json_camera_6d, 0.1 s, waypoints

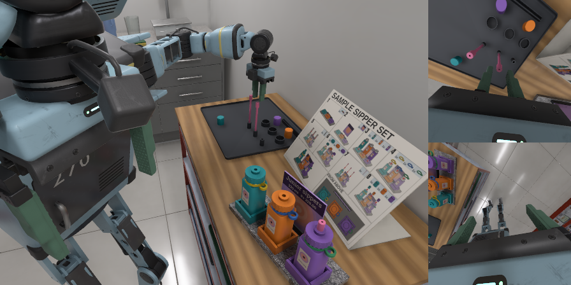R -108 56 274, 3 82 57, -48 51 -71, 110. L 174 -182 1066, 3 82 57, 51 47 -72, 30. Base. Camera 658, -2 -82 -57
{"right": {"position": [-0.108, 0.056, 0.274], "rotation": [0.879, 0.255, -0.404, -0.477, 0.514, -0.713], "gripper": 0.110}, "left": {"position": [0.174, -0.182, 1.066], "rotation": [0.859, -0.313, 0.405, 0.511, 0.472, -0.719], "gripper": 0.030}, "base": [0.000, 0.000, 0.000]}

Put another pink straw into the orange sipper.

{"right": {"position": [-0.108, 0.055, 0.274], "rotation": [0.878, 0.256, -0.404, -0.477, 0.513, -0.713], "gripper": 0.110}, "left": {"position": [0.173, -0.173, 1.072], "rotation": [0.859, -0.313, 0.405, 0.511, 0.472, -0.719], "gripper": 0.030}, "base": [0.000, 0.000, 0.000]}
